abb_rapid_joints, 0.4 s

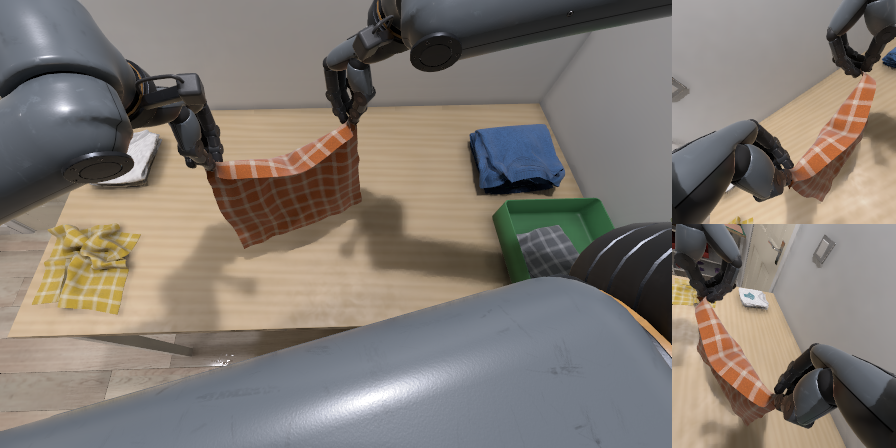R joints 113 89 -110 140 86 -48 48, 465 -138 312, -19 -3 -98, 87 46 -18, 0, tips 17 42 121, 24 57 124, 6 54 123, -13 51 121. L joints 47 63 -40 144 63 -92 71, 433 84 310, -21 -4 -98, -96 21 20, 0, tips 17 -44 121, 24 -57 124, 6 -56 124, -13 -52 121. Torso joints 707. Base. Camera 111 -17 662, 44 -12 -89, -26 -96 0
T_ROB_R: MoveAbsJ [113.4,89.1,-110.1,139.7,86.1,-48.2,47.6], vmax, fine, tool0;
T_ROB_R: g_MoveTo 0.0;
T_ROB_R: Set_thumb [17.4,41.8,121.1];
T_ROB_R: Set_index [24.4,56.8,124.4];
T_ROB_R: Set_middle [5.6,54.0,123.2];
T_ROB_R: Set_ring [-12.9,51.1,120.9];
T_ROB_L: MoveAbsJ [47.2,62.8,-40.1,143.6,63.4,-92.3,70.6], vmax, fine, tool0;
T_ROB_L: g_MoveTo 0.0;
T_ROB_L: Set_thumb [16.5,-44.1,120.9];
T_ROB_L: Set_index [24.4,-56.8,124.3];
T_ROB_L: Set_middle [5.6,-55.6,123.6];
T_ROB_L: Set_ring [-13.0,-51.8,120.8];
Set_torso [706.9];
Set_base [0.0,0.0,0.0];

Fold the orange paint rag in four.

T_ROB_R: Set_thumb [19.8,61.2,112.1];
T_ROB_R: Set_index [23.3,42.2,118.1];
T_ROB_R: Set_middle [5.6,48.9,120.8];
T_ROB_R: Set_ring [-13.0,51.1,120.9];
T_ROB_L: Set_thumb [19.8,-62.0,112.6];
T_ROB_L: Set_index [23.4,-41.9,118.2];
T_ROB_L: Set_middle [5.6,-50.4,121.3];
T_ROB_L: Set_ring [-13.2,-52.5,120.8];
Set_base [0.0,0.0,-0.1];
